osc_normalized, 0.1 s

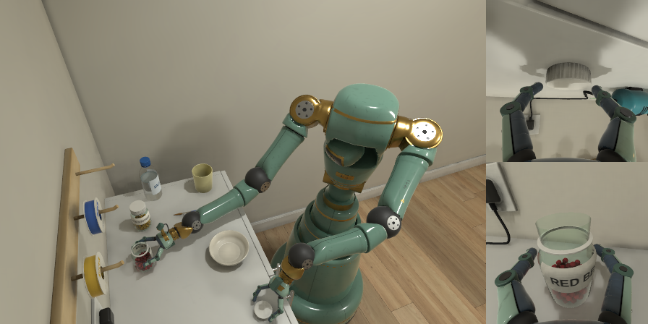R 594 -464 56, 87 -48 -9, -48 -88 -1, 61, tips 0 -39 96, 0 33 97. L 573 -97 20, 62 -32 -71, 49 87 3, 53, tips 0 33 96, 0 -32 97. Camera 931 6 842, -69 -31 -66, -42 91 1

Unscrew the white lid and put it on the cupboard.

[-0.050, 0.021, 0.116, 0.037, 0.044, -0.057, -1.00, 0.000, 0.012, 0.001, 0.000, -0.011, 0.003, -0.085, 0.023, 0.112, 0.076, -0.069, -0.108, -0.60, 0.000, 0.000, 0.000, 0.000, 0.007, 0.002]
